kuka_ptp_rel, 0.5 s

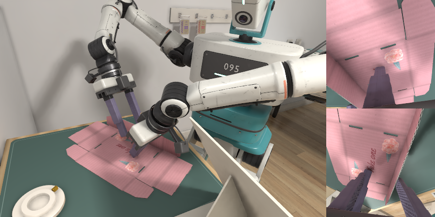R joints -27 126 21 118 -33 46 -76, 398 -188 63, 6 54 -84, -99 -8 -12, 70. L joints 114 4 -118 86 -44 41 -36, 437 -140 18, -4 -50 -86, 99 -10 1, 0. Torso joints 208. Base. Camera 779 184 433, -72 -49 -49, -59 80 6

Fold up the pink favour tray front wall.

R: PTP_REL {A1 -10.58, A2 4.03, A3 5.15, A4 -8.40, A5 2.91, A6 0.07, A7 -3.59}
R: GRIP(69.8)
